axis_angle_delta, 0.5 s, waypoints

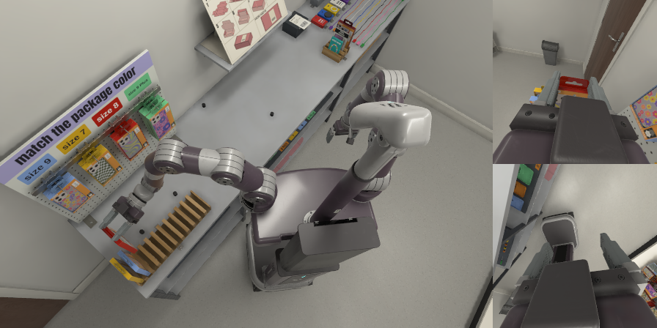R 345 -227 215, 0 0 -100, 0 -100 0, 94. L -4 718 330, -68 70 -20, 72 70 0, 55. Base. Camera -292 293 1435, 41 -7 -91, -11 -99 2

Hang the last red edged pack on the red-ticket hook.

right position: 0.0 0.0 0.0
left position: 12.0 -1.1 5.2; rotation: 0.03 0.00 -1.00 28.9; gripper: 5.2
base: 0.0 0.0 0.0
